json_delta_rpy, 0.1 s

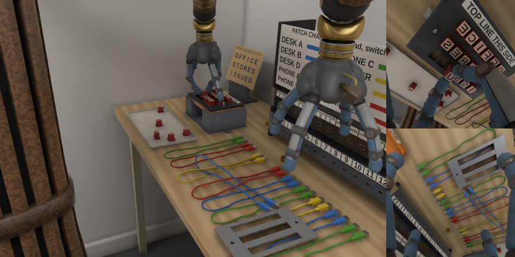R 359 -499 216, 0 0 -100, 0 100 0, 195, tips 0 -110 179, 109 0 179, 0 109 179, -109 0 179. L 625 106 128, 0 0 -100, 94 -34 0, 15, tips 0 17 179, 141 0 162, 0 -17 179, -136 0 165. Camera -273 -792 550, 62 66 -42, 73 -69 0

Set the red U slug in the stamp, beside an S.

{"left": {"position": {"x": 0.1, "y": 0.2, "z": -2.1}, "rotation": {"roll": 0.4, "pitch": 0.4, "yaw": 0.0}, "grip": 0.00}}
